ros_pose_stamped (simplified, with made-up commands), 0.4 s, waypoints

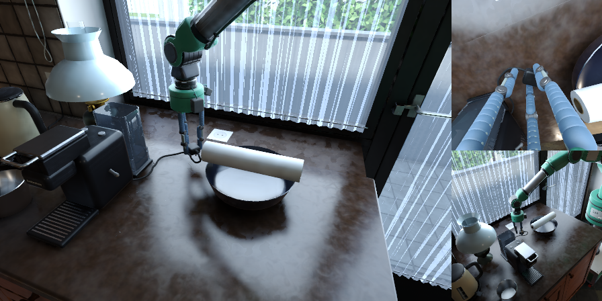R 858 -322 63, -1 1 -100, -91 -41 1, 41. Camera 519 314 519, 27 -79 -55, -94 -33 1
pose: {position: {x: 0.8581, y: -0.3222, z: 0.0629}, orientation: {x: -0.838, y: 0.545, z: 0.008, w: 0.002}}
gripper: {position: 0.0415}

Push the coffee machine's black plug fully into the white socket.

pose: {position: {x: 0.8456, y: -0.4167, z: 0.0786}, orientation: {x: -0.672, y: 0.740, z: 0.005, w: -0.001}}
gripper: {position: 0.0299}
